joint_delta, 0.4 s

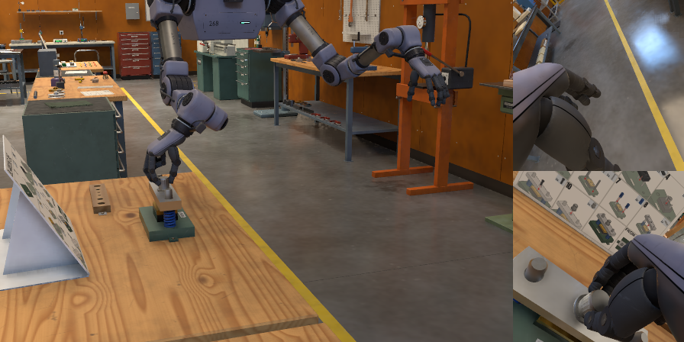R joints 26 7 62 -31 -92 97, 518 -439 134, 1 0 -100, -18 -98 0, 20, tips 12 28 124, 22 63 125, 5 64 125, -11 40 60, -27 38 54. L joints 26 26 93 25 -82 1, 593 425 293, 0 0 -100, -100 0 0, 96, tips 15 12 123, 26 -105 124, 5 -106 125, -16 -106 122, -40 -102 103. Torso joints 686. Base. Camera 2068 -1019 571, -85 47 -25, 49 87 -1

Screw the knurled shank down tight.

R611501319548413741485t507532487i499483494m500484493r500502496l500502497 L500501501501499501500 B500500500
